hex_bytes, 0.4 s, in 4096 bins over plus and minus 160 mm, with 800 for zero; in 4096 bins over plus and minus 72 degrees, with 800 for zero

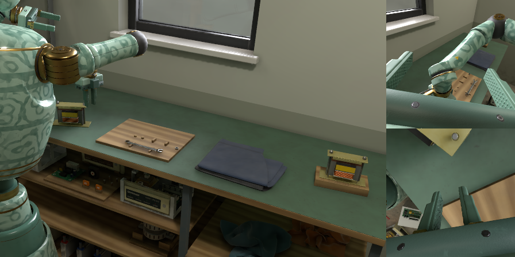R -394 680 1683, 1 100 1, 62 -1 78, 26. L -515 343 1649, 98 18 13, 11 15 -98, 110. Base. Camera 815, 3 42 91, 100 -7 0

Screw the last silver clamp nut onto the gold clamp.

39794D80B8068067AEC32800800800800800800000800800800
